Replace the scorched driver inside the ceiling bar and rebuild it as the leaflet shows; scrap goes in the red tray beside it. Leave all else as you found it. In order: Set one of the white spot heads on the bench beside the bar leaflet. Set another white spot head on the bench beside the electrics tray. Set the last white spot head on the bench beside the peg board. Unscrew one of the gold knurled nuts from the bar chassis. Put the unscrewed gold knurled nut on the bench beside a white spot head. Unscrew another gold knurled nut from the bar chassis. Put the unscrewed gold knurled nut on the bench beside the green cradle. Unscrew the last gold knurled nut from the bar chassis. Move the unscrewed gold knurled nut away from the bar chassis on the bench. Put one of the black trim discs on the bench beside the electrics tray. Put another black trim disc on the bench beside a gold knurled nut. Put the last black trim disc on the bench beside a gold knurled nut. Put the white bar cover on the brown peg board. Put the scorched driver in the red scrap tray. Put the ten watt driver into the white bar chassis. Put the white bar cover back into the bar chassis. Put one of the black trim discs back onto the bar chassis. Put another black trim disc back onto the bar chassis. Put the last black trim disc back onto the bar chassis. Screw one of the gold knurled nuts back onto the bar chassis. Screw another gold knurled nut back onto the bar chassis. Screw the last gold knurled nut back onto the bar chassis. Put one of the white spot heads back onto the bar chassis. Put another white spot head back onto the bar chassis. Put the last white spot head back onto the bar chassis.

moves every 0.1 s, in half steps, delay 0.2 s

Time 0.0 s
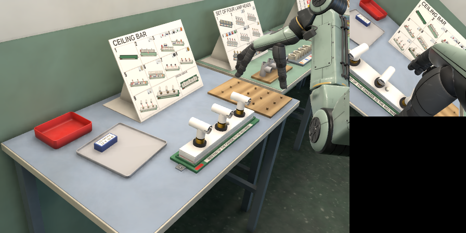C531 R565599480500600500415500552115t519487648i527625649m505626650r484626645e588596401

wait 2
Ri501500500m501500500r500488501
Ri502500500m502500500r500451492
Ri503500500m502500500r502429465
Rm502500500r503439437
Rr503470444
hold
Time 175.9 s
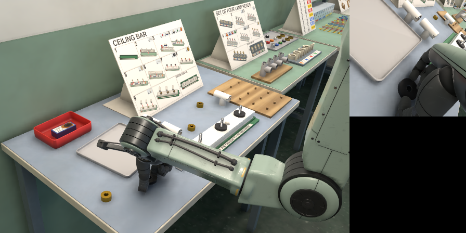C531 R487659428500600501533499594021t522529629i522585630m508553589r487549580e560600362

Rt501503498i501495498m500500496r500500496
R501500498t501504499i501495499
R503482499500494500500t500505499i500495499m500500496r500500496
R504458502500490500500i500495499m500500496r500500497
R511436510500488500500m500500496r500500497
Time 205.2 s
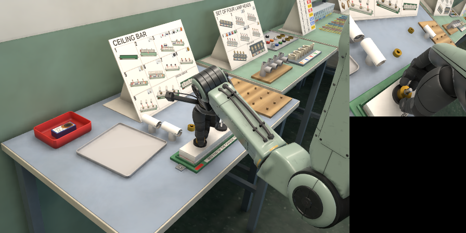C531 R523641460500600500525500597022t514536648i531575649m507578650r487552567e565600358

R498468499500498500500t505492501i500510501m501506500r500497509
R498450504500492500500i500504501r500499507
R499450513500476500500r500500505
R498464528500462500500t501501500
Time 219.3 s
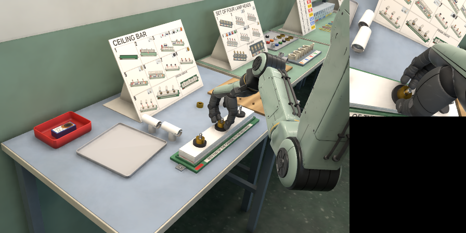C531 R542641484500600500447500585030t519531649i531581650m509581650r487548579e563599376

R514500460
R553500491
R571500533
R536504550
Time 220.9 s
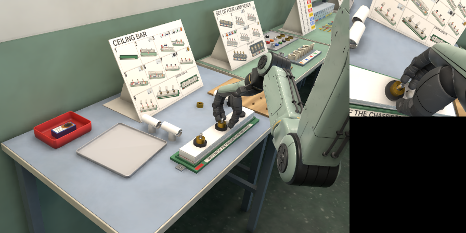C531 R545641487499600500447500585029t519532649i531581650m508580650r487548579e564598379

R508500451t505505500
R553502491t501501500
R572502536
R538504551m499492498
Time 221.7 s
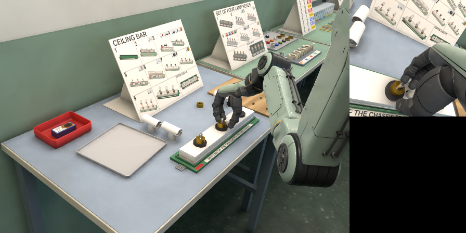C531 R545642487499600500447500585030t520532649i531581650m508580649r487548579e564598379

R508498451t504506499
R551502491t501502500
R571502533
R538504551m499493499
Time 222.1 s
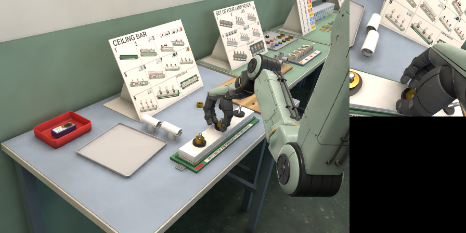C531 R539641479500600500447500585031t519531649i531581650m508583650r487548579e563599371

R488504545t500499500m500495499
R449502509m500499500
R441498470
R467498447t504503500
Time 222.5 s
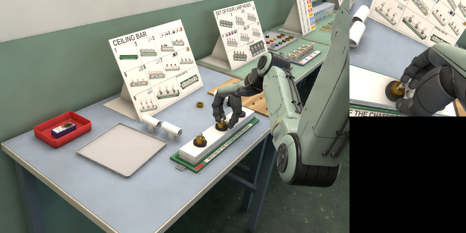C531 R545642487499600500447500585029t520532649i531581650m508580650r487548579e564598379

R508498451t505506499
R551502491t501502500
R573502534
R540504552m498493499
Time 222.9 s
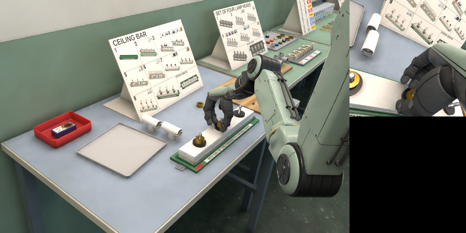C531 R538641480500600500447500585031t519531649i531581650m508580650r487548579e563599371

R490504544
R472500509m500499500
R476498476
R486498474m500501500
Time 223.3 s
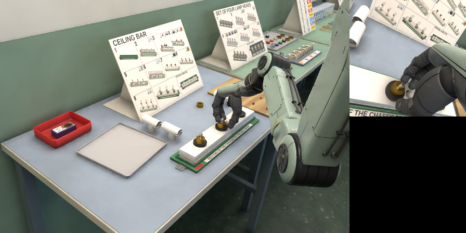C531 R545642487499600500447500585030t520532649i531581650m508580650r487548579e564598379

hold
R502500501
hold
hold
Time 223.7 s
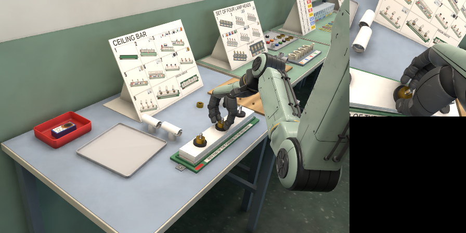C531 R542641483500600500447500585030t520532649i531581650m508581650r487548579e563599376

hold
Rt500504500i500497500m500496500
Rt500506500i500495500m500495500
Ri500495500m500495500
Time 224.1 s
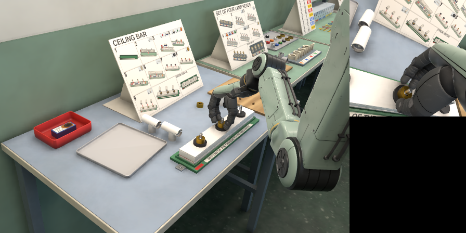C531 R542641484500600500447500585030t520532649i531581650m508581650r487548579e563599376

Rt500505500i500495500m500495500
Rt500500499i500495500m500495500
Ri500495500m500499500
Ri500494500
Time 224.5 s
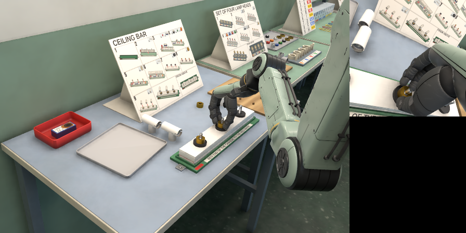C531 R542641484500600500447500585021t520536649i531575650m508576650r487548579e563599376

Rt500507499i499498499m500496498
Rt501517496i499495498m500492497r500500497
Rt502521495i498493497m500490496r500500496
R500500500500514500500
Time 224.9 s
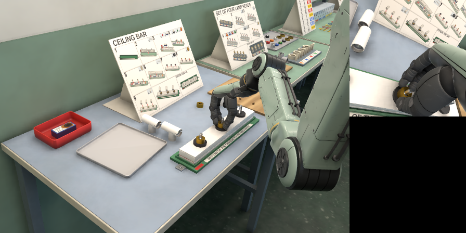C531 R542641484500600500447500585019t520535649i531572650m508575650r487548579e563599376

R500500500500538500500r500500497
R500500500500554500500r500500497
R500500500501558498500r500500497
R500500500501558498500m499489496r500501497
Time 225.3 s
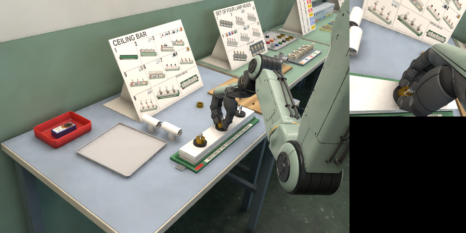C531 R542641484500600500464500593017t518537649i531571650m508575650r487549575e563599374

R500500500500558500500t506517495r500501497
R502500501500558500500t508520494i498492497m499487495r500501497
R502500501501552498500t509523492i498491496m499485493r500501497
R503500499501530498500t510525491i498490496m499484493
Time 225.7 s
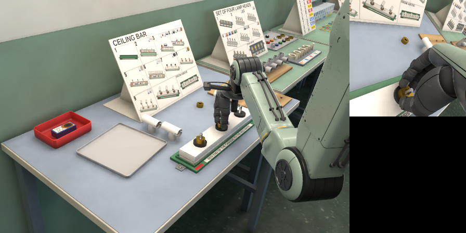C531 R542641484499600500507500600016t515538648i531571650m508576651r487549571e562600370

Rt511525492i498491497r500501498
Rt507524492m499483493r500502499
R504500500
Rt504516495i499495498m499489496r500501500
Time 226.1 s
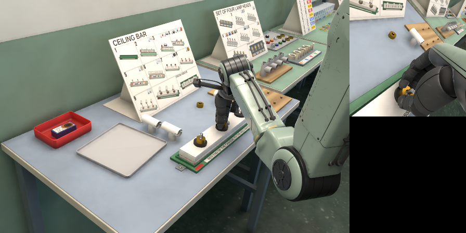C531 R542641484500600501525499597014t519539648i531568649m508576650r487551568e561599371

Rt501504499i500499499m500497499r500499500
Rt499500500i500501500m500501500
Rt500499500
Ri500501500m500501500
Rt500499500i500501500
Rt500497500i499504500m500504500
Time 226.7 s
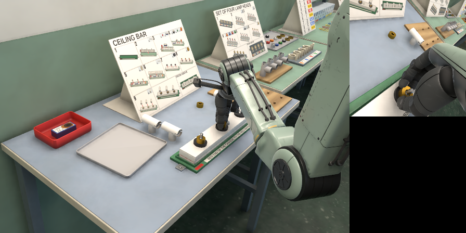C531 R542641484500600501526499597018t519536649i531570649m509578651r487551568e561599371

Rt500493500i500511500m499507499r500498505
R503492499t500489500i500517500m499509499r500497507
R501470498t500492500i499516500m500506499r500497508
R498450504499496502500i499507501m500502500r500500507
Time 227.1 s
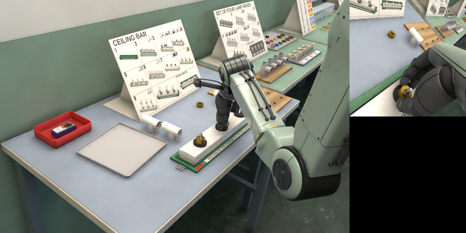C531 R542641484500600500526499597029t519532649i531577649m508583650r487550570e561599371

R496450514499488502500i499500500
R493464530498482499500t501500500i500497500r500501503
R489486552498474499500
R483506574500470500500
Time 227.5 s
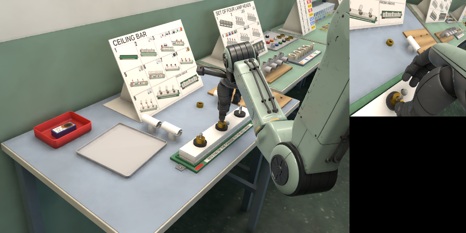C531 R542632486500600500520500598042t519526649i530588650m508587650r487549578e560599374

R481522584500466500500
R481530588502464501500r500500501
R480530590502464501500
R481530588502466501500
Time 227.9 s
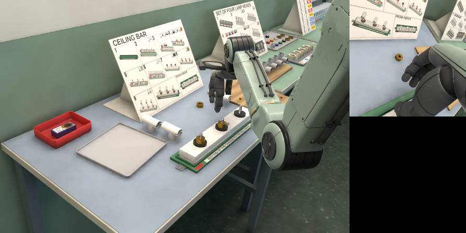C531 R538633500501600499499501600042t520526649i530587650m508587650r487549579e558596388

R483528583501468503500
R485526575503470504500
R485522566504474502500
R488520558502476501500
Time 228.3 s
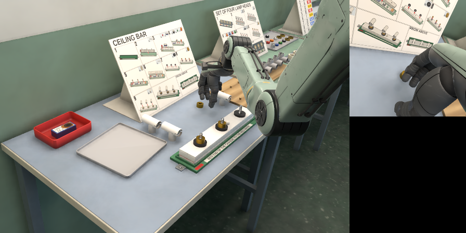C531 R534640521500600499470501595042t520526649i530586650m508587650r487549580e558589407

R488520554502478501500
R489520548504480502500
R490522540502482501500
R494516526502488501500
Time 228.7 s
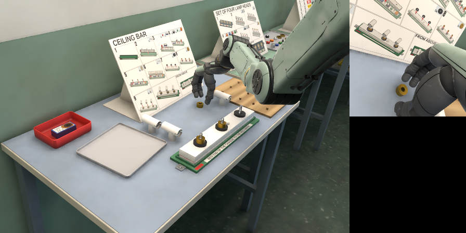C531 R531645534500600499453501588042t520526649i530586650m508587650r487549580e557578423

hold
hold
hold
hold
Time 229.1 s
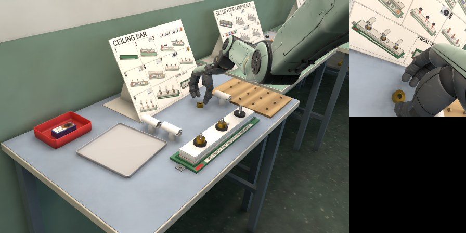C531 R530648539500600500447500585042t520526649i530586650m508587650r487549580e557570433

hold
R501502503
hold
hold
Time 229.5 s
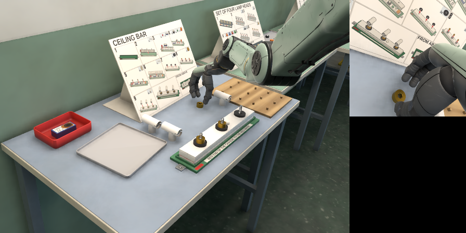C531 R530648538500600500447500585042t520526649i530586650m508587650r487549580e557570432

hold
R500518500t500502500i500499500m500498500
R500534500t500505500i500496500m500495500
R500530500m500495500
R500518500t500504500i500496500m500495500
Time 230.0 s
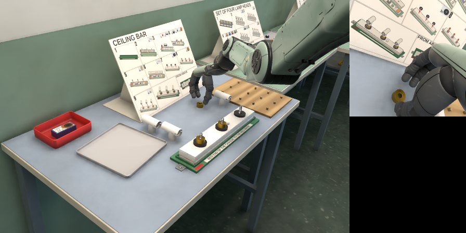C531 R530649539500600500447500585041t520526649i530586650m508586650r487549580e557569433

Rt500504500i500496500m500495500
Rm500495500
Rt500504500i500496500m500495500
Rt500504500i500496500m500495500
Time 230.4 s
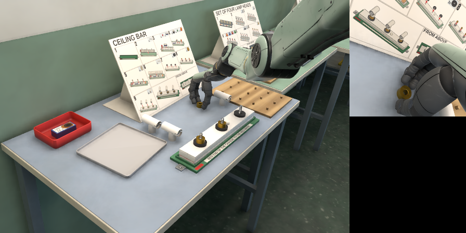C531 R530654539500600500447500585032t520531649i530582650m508581650r487549580e557567435

Rt500504500m500495500
Rt500505500i500496501m500495500
Rt500501500i500496501m500500499
R500502500i500495500
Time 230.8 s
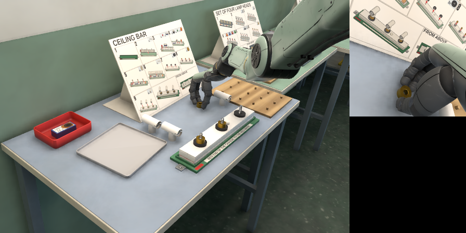C531 R530654539500600500447500585022t520534649i530577650m508574650r487549580e557567435

hold
Rt500507498m500495499r500500499
Rt500513497i499495498m500493499r500500496
Rt501516496i499494498m500492498
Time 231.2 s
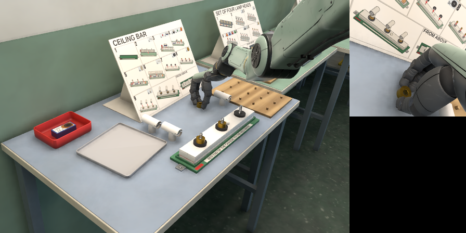C531 R530654539500600500447500585021t520534649i531574651m508574650r487549580e557567435

R501498498t501514497m500494498r500500496
R507482494t501514496r500500497
R514464489i499494498m499493497r500500497
R524460476t500514496r500500497
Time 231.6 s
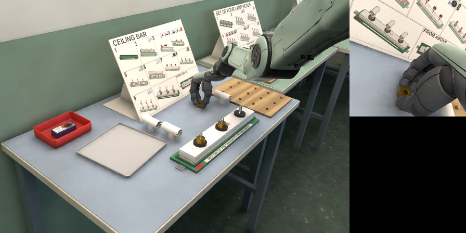C531 R530654539500600500447500585018t520536649i531573650m508573650r487549576e557567435

R535462463r500501497
R541466459
R548464454r500501497
R556462447
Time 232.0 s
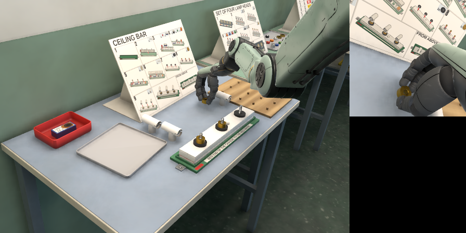C531 R535646534500600501447499585017t520536649i531573650m508573650r487549572e560577425

R563458441r500501497
R567452436
R564456437
R560464442
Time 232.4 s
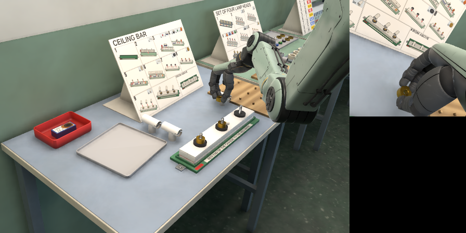C531 R548637522500600501447499585017t520536649i531573650m508573650r487550569e565586413

R547486456
R530510474
R512518488
R504510497
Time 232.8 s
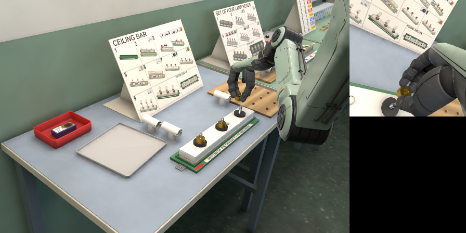C531 R560630510500600501447499585017t520536649i531573650m508573650r487551568e569591403

hold
R500498500
hold
hold
